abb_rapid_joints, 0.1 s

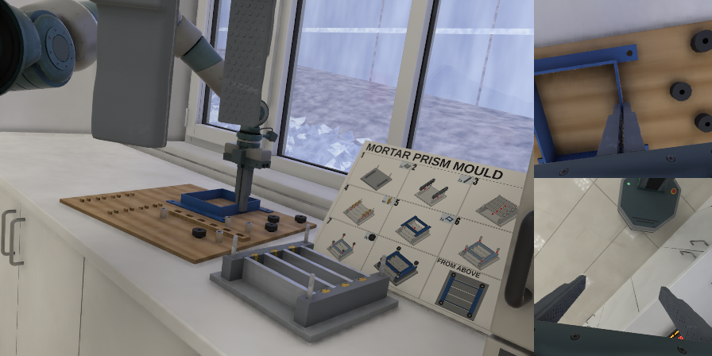R joints 116 38 -85 111 -63 101 -103, 496 -164 347, 0 0 -100, 0 100 0, 128. L joints 11 110 -59 79 -55 52 30, 277 837 32, 0 0 -100, 91 -43 0, 4. Torso joints 740. Base. Camera 575 -384 361, -19 96 -19, 97 21 13
T_ROB_R: MoveAbsJ [116.1,38.0,-85.0,111.2,-62.8,101.4,-103.1], vmax, fine, tool0;
T_ROB_R: g_MoveTo 128.0;
T_ROB_L: MoveAbsJ [11.5,109.7,-58.8,79.4,-55.3,51.8,29.6], vmax, fine, tool0;
T_ROB_L: g_MoveTo 3.6;
Set_torso [740.0];
Set_base [0.0,0.0,0.0];

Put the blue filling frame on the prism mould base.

T_ROB_R: MoveAbsJ [116.1,38.2,-85.0,111.3,-62.8,101.4,-103.2], vmax, fine, tool0;
T_ROB_L: MoveAbsJ [12.7,113.0,-57.9,81.3,-54.7,54.3,27.1], vmax, fine, tool0;
T_ROB_L: g_MoveTo 0.0;
